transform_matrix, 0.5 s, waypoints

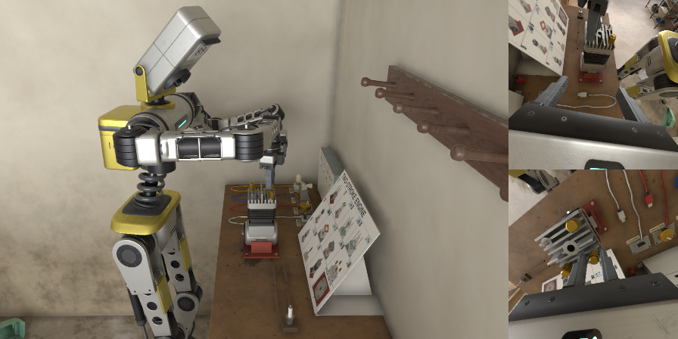R 376 111 226, 1 0 -100, 13 99 0, 25. L 353 281 250, -1 -77 -64, -100 1 0, 90. Base. Camera 522 -1214 830, -14 91 -38, 99 15 1
right matrix: -0.992 0.129 0.007 0.376 0.129 0.992 -0.001 0.111 -0.007 0.000 -1.000 0.226; gripper: 0.025
left matrix: 0.000 -1.000 -0.007 0.353 -0.640 0.005 -0.769 0.281 0.769 0.005 -0.639 0.250; gripper: 0.090
base: 0.000 0.000 0.000

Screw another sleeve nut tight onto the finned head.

right matrix: -0.994 0.107 0.007 0.376 0.107 0.994 -0.001 0.111 -0.007 0.000 -1.000 0.225; gripper: 0.000
left matrix: 0.000 -1.000 -0.007 0.353 -0.640 0.005 -0.769 0.281 0.769 0.005 -0.640 0.250
